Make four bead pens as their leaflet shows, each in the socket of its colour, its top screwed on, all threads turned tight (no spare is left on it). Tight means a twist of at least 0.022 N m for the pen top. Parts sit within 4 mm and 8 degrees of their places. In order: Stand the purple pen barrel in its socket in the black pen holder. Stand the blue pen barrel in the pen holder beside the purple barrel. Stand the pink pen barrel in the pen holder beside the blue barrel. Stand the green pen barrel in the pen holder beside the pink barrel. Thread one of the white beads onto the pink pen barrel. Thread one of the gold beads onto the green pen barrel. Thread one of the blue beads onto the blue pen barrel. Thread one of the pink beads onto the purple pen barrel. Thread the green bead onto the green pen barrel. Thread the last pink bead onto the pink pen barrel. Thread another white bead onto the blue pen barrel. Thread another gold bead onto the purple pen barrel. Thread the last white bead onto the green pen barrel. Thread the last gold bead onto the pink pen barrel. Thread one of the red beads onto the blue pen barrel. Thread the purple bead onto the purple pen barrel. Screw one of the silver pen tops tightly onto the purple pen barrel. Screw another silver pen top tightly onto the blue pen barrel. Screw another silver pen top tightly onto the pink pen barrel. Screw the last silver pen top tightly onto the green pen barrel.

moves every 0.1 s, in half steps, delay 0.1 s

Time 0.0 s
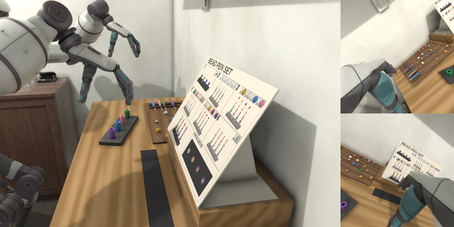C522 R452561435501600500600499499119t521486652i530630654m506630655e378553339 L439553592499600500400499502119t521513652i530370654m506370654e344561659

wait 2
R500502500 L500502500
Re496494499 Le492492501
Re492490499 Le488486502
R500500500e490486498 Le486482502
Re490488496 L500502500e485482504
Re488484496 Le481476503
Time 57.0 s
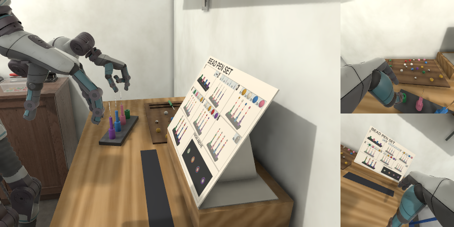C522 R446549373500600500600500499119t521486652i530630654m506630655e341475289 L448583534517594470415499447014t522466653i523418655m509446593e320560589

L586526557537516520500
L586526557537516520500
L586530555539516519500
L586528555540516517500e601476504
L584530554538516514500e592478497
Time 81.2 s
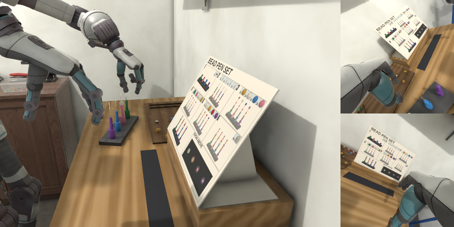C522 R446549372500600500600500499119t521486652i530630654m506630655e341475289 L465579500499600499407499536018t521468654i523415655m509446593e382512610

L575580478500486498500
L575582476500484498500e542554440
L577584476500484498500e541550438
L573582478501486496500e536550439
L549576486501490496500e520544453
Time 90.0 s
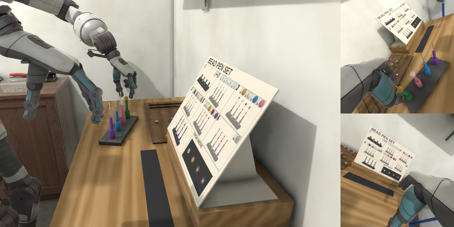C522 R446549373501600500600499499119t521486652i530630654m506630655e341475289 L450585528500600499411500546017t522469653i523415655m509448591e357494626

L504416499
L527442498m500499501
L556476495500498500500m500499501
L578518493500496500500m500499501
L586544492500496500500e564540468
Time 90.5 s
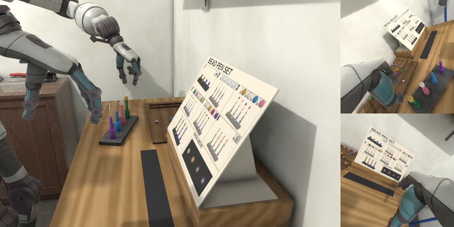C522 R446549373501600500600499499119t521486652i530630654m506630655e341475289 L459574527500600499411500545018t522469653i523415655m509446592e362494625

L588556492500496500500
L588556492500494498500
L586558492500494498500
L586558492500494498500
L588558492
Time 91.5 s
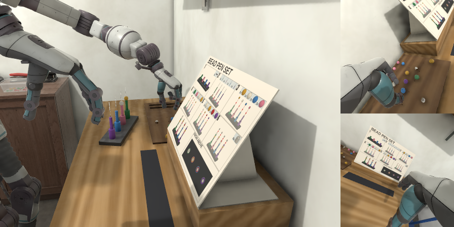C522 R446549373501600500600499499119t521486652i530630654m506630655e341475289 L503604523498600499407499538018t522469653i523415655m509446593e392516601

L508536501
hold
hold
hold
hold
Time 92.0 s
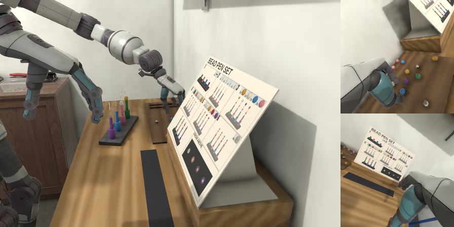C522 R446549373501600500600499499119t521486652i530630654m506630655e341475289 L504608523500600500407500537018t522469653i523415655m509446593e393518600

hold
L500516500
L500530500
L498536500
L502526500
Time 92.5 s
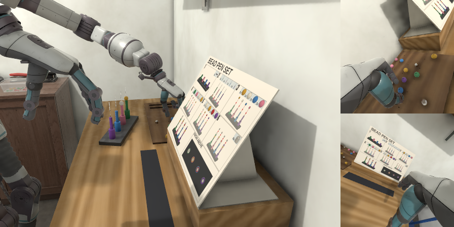C522 R446549373501600500600499499119t521486652i530630654m506630655e341475289 L504613523500600500407500537018t522469653i523415655m509446593e393520598

L502514500
hold
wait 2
Lt500496500i500505500
Lt500494500i500507500
Li500507500
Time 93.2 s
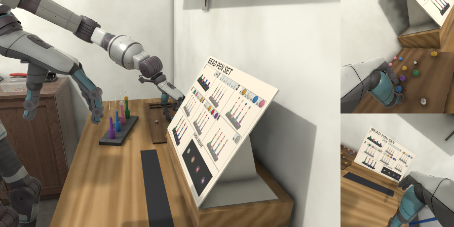C522 R446549373501600500600499499119t521486652i530630654m506630655e341475289 L504615523500600500407500537015t522467653i523418655m509446593e393521598

Lt500495500i501507500
Lt500495500i501507500
Li501507500
Lt500499499i501503499
Lt500495498i501506498m500500498
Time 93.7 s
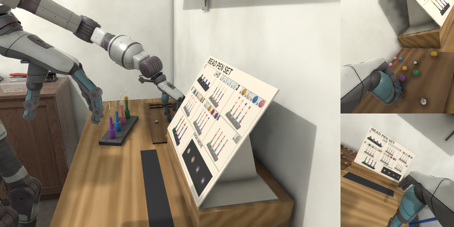C522 R446549373501600500600499499119t521486652i530630654m506630655e341475289 L504615523500600500407500537005t522461654i524426656m509446593e393521598

Lt501493498m500501496
Lt501492498i501506498
L500500500m500500496
Lm500500496
Lt501494499m500500496
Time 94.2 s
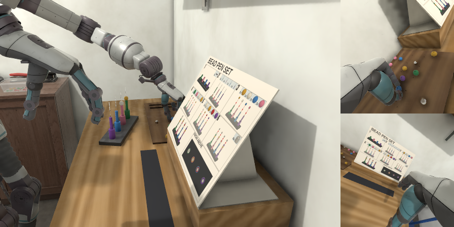C522 R446549373501600500600499499119t521486652i530630654m506630655e341475289 L504615523500600500407500537004t521460653i525427655m509446588e393521598

Lm500500496
hold
L498486500m500499497
L498458500
L487436494
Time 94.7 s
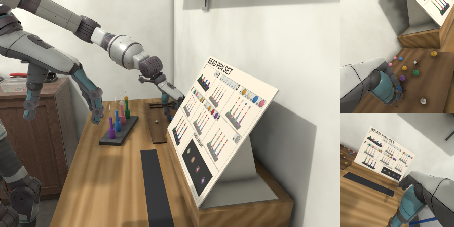C522 R446549373501600500600499499119t521486652i530630654m506630655e341475289 L504613523500600500407500537004t521461653i525427655m509446582e392520599

L465430480500502502500
L438438468500504502500e481470531
L425442461502504502500
L420448458500504502500
L418450456500504502500
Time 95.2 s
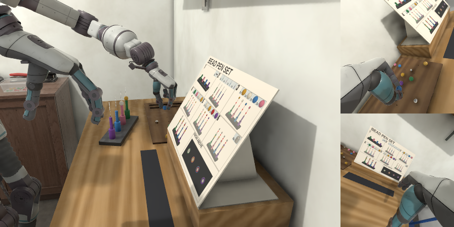C522 R446549373501600500600499499119t521486652i530630654m506630655e341475289 L491596516500600500408500539004t521461653i525427655m509445581e387513607

L416452458500504502500
L416452456500506502500t502493498m500499499
L418450456500506502500
L418450456e488482514
L416452456500504502500
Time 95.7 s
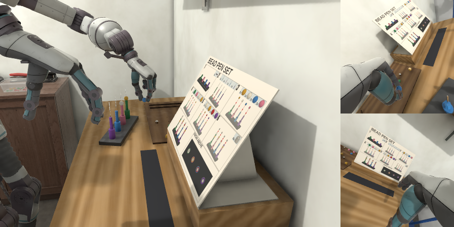C522 R446549373501600500600499499119t521486652i530630654m506630655e341475289 L469583505500600500410500543005t522460653i525427655m509444581e380510612

L418452456500506502500
L420454458
L423456461500504502500
L438476468
L465506480
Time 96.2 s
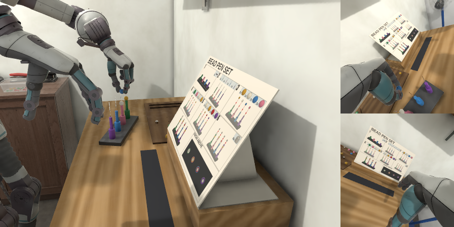C522 R446549373501600500600499499119t521486652i530630654m506630655e341475289 L448571495500600500411500546005t522460653i525427655m509444581e378509614

L487522492502502502500
hold
L500504500
hold
Lt502494499
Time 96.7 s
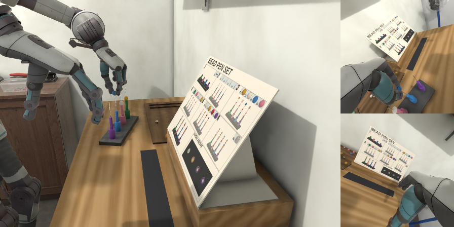C522 R446549373501600500600499499119t521486652i530630654m506630655e341475289 L445574493499600500412499547005t522460653i525427655m509444581e378511613

hold
hold
L502506502
L502510502498500500500
L502514502
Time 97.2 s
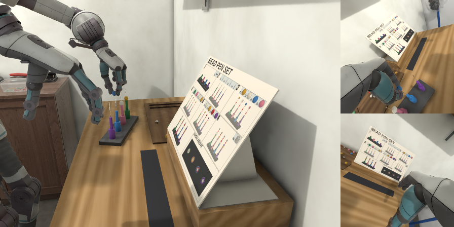C522 R446549373501600500600499499119t521486652i530630654m506630655e341475289 L445574493499600500412499547005t522461653i525427655m509444581e378511613

L500512500
hold
hold
L500500500
hold
L500504500
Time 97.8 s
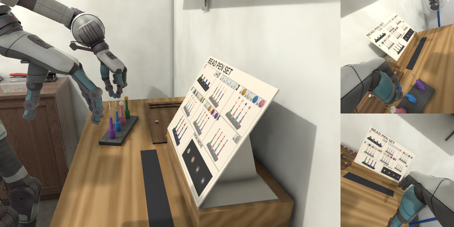C522 R446549373501600500600499499119t521486652i530630654m506630655e341475289 L445576493499600500412500547005t522461653i525427655m509444581e377512613

L500518500e502502498
L500536500e501508496
L500546500
L502548500
L500544500
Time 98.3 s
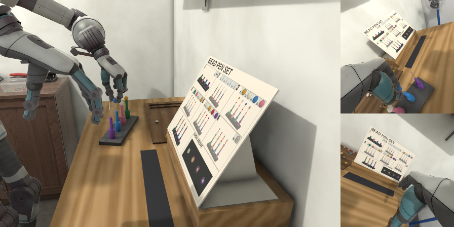C522 R446549373501600500600499499119t521486652i530630654m506630655e341475289 L445584493499600500412499547005t522461653i525427655m509444581e377514612

L500538500
L500522500
hold
hold
hold
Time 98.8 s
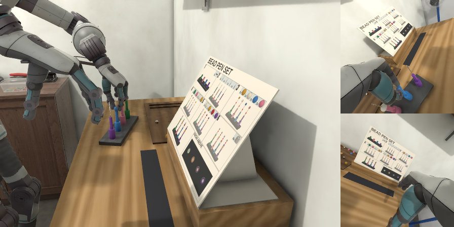C522 R446549373501600500600499499119t521486652i530630654m506630655e341475289 L446590493499600500412500547005t522461653i525427655m509444581e376517611

Lt501497499i500503499
Lt499500500i500501500
Lt500501500i500499500
L500500500500498500500
Lt501501500i500499500
L500500500500500500500i500499500
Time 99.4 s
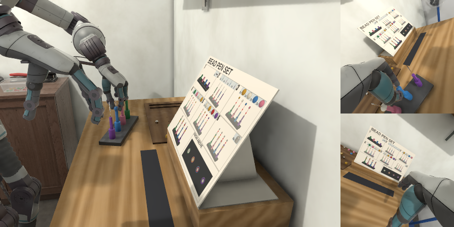C522 R446549373501600500600499499119t521486652i530630654m506630655e341475289 L445590493499600500411500546007t522462653i524425655m509444581e376517611

Lt500505500i499495500m500500501
L500500500t500507500i499491500m500501506
Lt499506500m500500505
Lt499502500i499495500m500501508
Lm500501506
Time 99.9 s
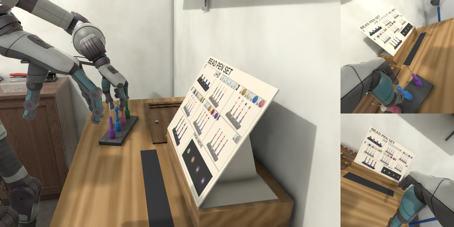C522 R446549373501600500600499499119t521486652i530630654m506630655e341475289 L445590493499600500411500546018t522469654i523416655m509445586e376517611

L500494500
L500468500m500500503
L500438500
L502412500e513460510
L508408501502502500500e519456509
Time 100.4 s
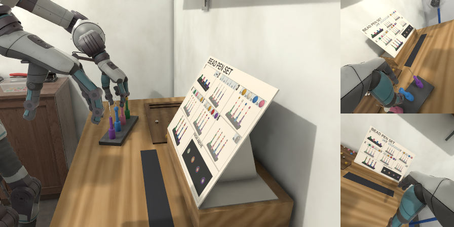C522 R446549373501600500600499499119t521486652i530630654m506630655e341475289 L445582494500600499411500546018t521469654i523415655m509446592e377512613

L541440507502506500500
L577484515504510499500
L600518519507512497500
L608532522507514497500
L606540520505514497500e538502476
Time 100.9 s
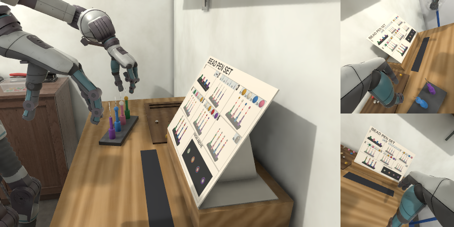C522 R446549373501600500600499499119t521486652i530630654m506630655e341475289 L462574496501600503415499553018t521469654i523415655m509446593e385509610

L606540521505514495500
L604542521505514495500
L606544521505514495500
L606542521505514493500
L606542521505514493500e547506461
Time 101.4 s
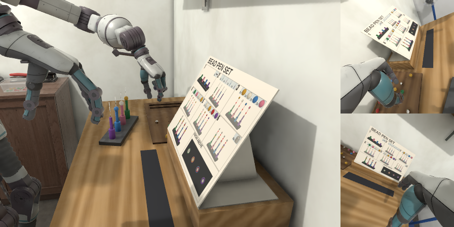C522 R446549373501600500600499499119t521486652i530630654m506630655e341475289 L490585502505600508423499564018t521469654i523415655m509446593e396511601

L606542521505514493500e550504457
L606542521505514493500e551506452
L606542521505514493500e550510445
L604542521505514493500e549512439
L604546521505514493500e550516431
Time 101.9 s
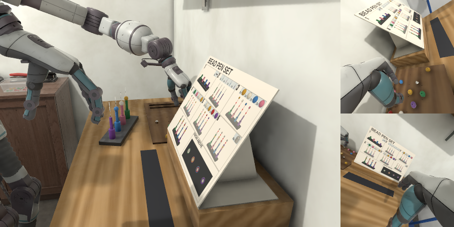C522 R446549373501600500600499499119t521486652i530630654m506630655e341475289 L518595508511599511432499573018t521469654i523415655m509446593e410512587

L598546520505512493500e547520427
L570554516503508494500e533526436
L539554508503504496500
L513538504503502496500
L504514503
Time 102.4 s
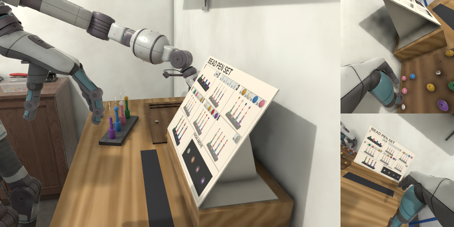C522 R446549373500600500600500499119t521486652i530630654m506630655e341475289 L536608511515598512438499579018t521469654i523415655m509446593e418518573

hold
hold
hold
hold
L500502498
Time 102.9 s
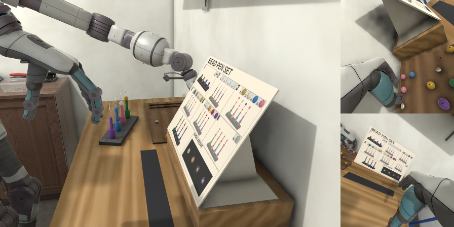C522 R446549373501600500600499499119t521486652i530630654m506630655e341475289 L537609512516598513438500579018t521469654i523415655m509446593e418518573

hold
hold
hold
L500514498
L498528498
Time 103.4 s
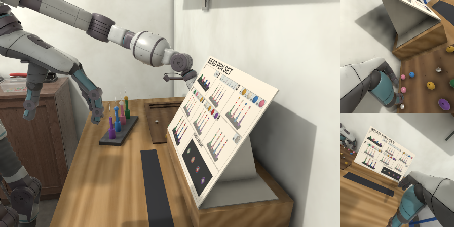C522 R446549373501600500600499499119t521486652i530630654m506630655e341475289 L537609511516598513438500579018t521469654i523415655m509446593e418518572

L498534498
L500526502
L502512502
hold
hold
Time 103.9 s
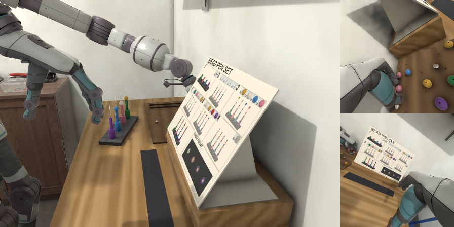C522 R446549373501600500600499499119t521486652i530630654m506630655e341475289 L537615511516598513438500579018t521469654i523415655m509446593e417521570

L498502498
Lt500497500i500504500
Lt500494500i501507500
Lt500494500i501507500
Lt500495500i501507500
Lt500495500i501507500
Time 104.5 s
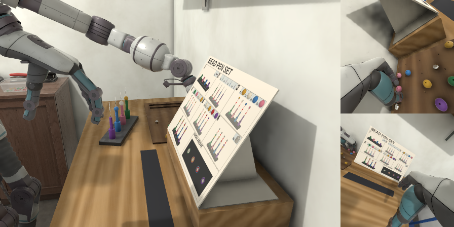C522 R446549373501600500600499499119t521486652i530630654m506630655e341475289 L536615511516598513438500579009t522463654i523421655m509446593e417521570

Lt500495500i501507500
Lt500499499i501504499
Lt500496499i501506498m500500499
Lt500494498i501508497m500500496
hold
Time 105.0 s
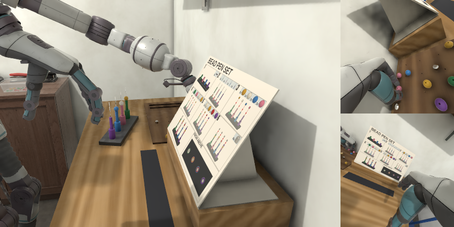C522 R446549373501600500600499499119t521486652i530630654m506630655e341475289 L536615511516598513438500579005t522461653i524426655m509446592e417521570

Lt501493498m500500496
Lm500500496
Lm500500496
L502496500m500500496
L500470500
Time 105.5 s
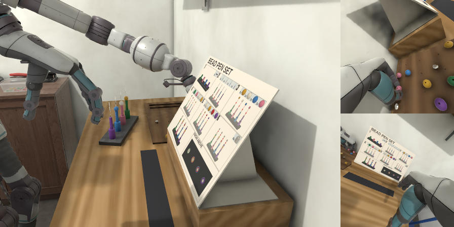C522 R446549373501600500600499499119t521486652i530630654m506630655e341475289 L536615511516598513438500579004t522460653i524426655m509446585e417521570

L492442497m500500497
L466428486498496500500e485460554
L431440474500492502500
L410452467500488502500t500494499m500499499
L403458462500488500500
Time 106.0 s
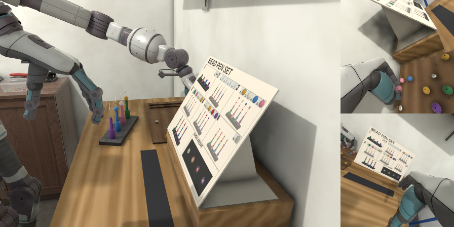C522 R446549373501600500600499499119t521486652i530630654m506630655e341475289 L527601508516598514435500576004t522460653i524426655m509446582e412514584

L399464461500488502500t500493498
L399464459498486502500
L401462459498486502500t500493498
L399464461500488502500e469502529
L401462461500488502500e474500524
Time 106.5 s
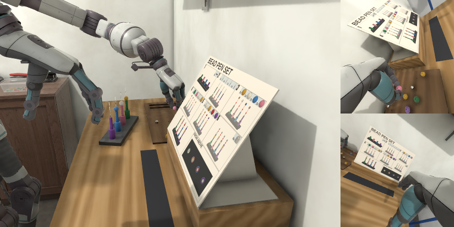C522 R446549373501600500600499499119t521486652i530630654m506630655e341475289 L501591498514598515426501568004t522460653i524426655m509445581e401514595

L399464459500488502500e477504518
L399464459502488502500e480508513
L399466459502488502500e485510506
L401462459502486502500e489512502
L401464461502486502500e494514497
